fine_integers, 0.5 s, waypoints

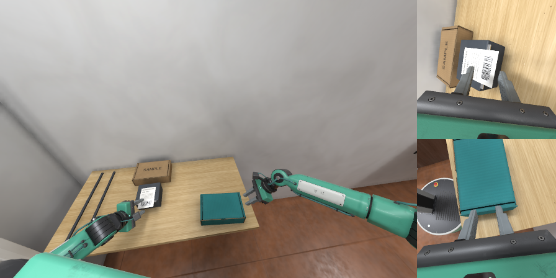R 530 -113 115, -13 57 -81, 98 22 0, 34. L 412 392 104, 74 -8 -66, -66 -23 -71, 45. Base. Head 10 39. Camera 139 15 797, 76 13 -63, 17 -99 0
52980,-11306,11453,-16228,-20297,-5254,3384,41185,39212,10351,-19481,15908,-9437,4535,0,0,0,1678,6813

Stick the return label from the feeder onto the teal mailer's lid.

52953,-11322,11442,-16221,-20299,-5266,3384,42486,38991,9265,-19539,15802,-9414,4535,18,6,-3,1685,6827
